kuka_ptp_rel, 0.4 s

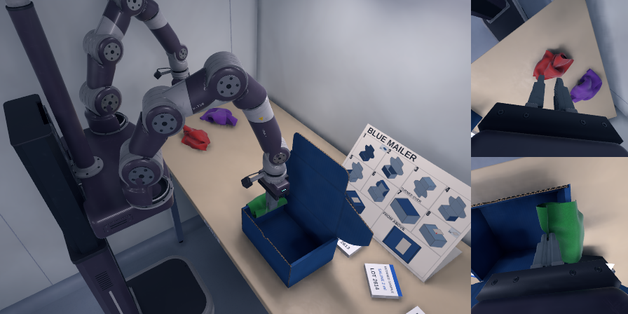R joints 20 29 23 106 1 22 -21, 394 -310 126, -1 1 -100, 0 100 1, 2. L joints 15 21 11 120 0 29 -56, 378 276 202, 0 0 -100, 65 76 0, 22. Torso joints 808. Base. Camera -64 -870 951, 38 65 -66, 85 -53 -3

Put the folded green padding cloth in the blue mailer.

R: PTP_REL {A1 3.36, A2 6.12, A3 1.42, A4 -4.30, A5 0.08, A6 -3.23, A7 -3.44}
R: GRIP(0.0)
